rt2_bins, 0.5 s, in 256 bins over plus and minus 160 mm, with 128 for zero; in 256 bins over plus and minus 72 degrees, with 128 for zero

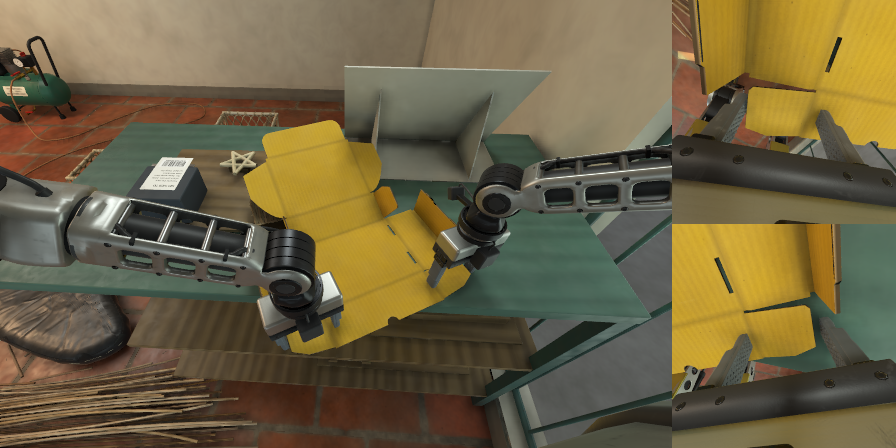R 369 -298 839, -2 5 -100, 19 -98 -5, 80. L 315 -13 840, 1 -5 -100, 19 -98 5, 80. Base. Head -12 49. Camera 117 -16 1329, 65 -14 -75, -21 -98 0

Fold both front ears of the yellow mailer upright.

0 125 148 154 128 128 128 70 132 108 154 128 128 128 69 128 128 128 128 128
